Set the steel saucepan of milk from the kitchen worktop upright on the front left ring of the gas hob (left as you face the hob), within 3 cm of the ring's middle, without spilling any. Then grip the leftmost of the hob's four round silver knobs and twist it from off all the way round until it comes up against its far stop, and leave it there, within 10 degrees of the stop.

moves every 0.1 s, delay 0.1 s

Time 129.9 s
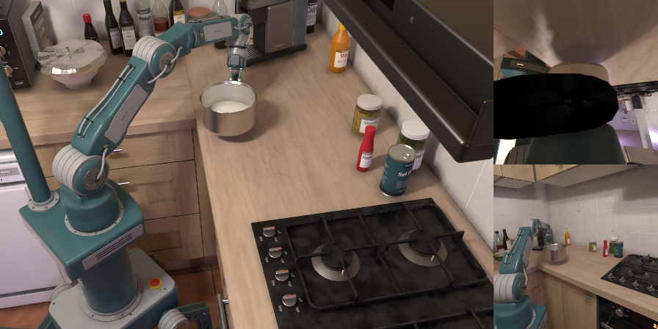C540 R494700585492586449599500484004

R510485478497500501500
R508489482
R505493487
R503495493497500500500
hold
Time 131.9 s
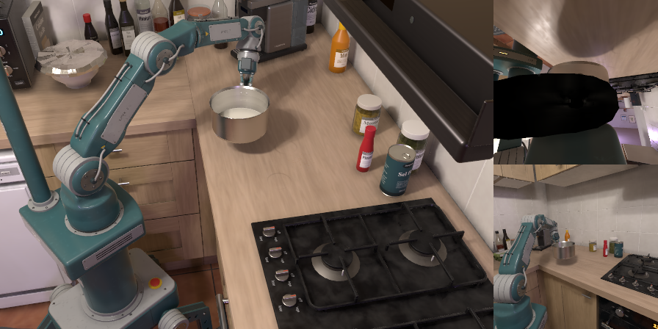C540 R504695564492585448599500485004

R521494456497499501500
R522494454497498501500
R522494453498498500500
R521495454497498500500
R521495454497498500500
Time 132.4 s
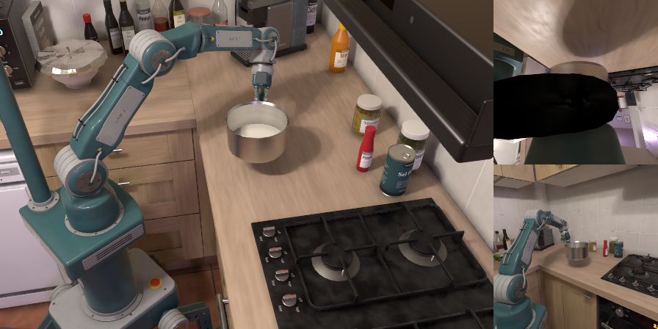C540 R514694542494585448599500488004

R521495455497498500500
R521495454497498501500
R522496454497498501500
R522497454497498500500
R521497455
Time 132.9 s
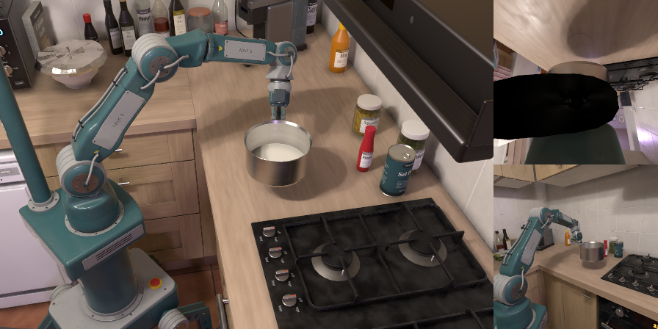C540 R526694517496585447600501493004

R521497455497498500500
R521497454497498500500
R521498454497498500500
R521498455497498500500
R522499455497498500500
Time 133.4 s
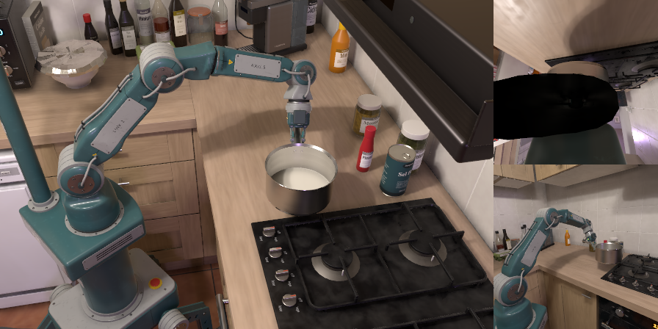C540 R538695492498585447600501497004

R522499455497498499500
R521501456
R521501456497499500500
R520503460
R518504464
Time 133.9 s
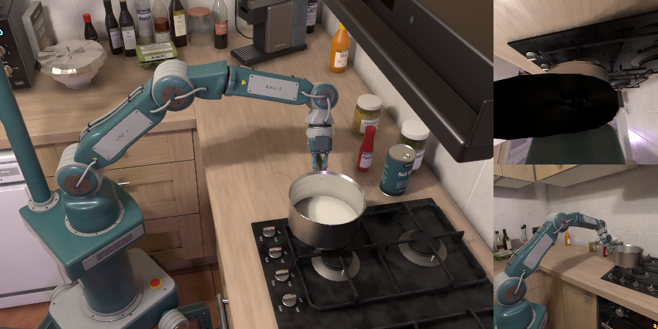C540 R550698466500585447600501501004

R514505472
R510504479
R506504488
R503503493
R501502497
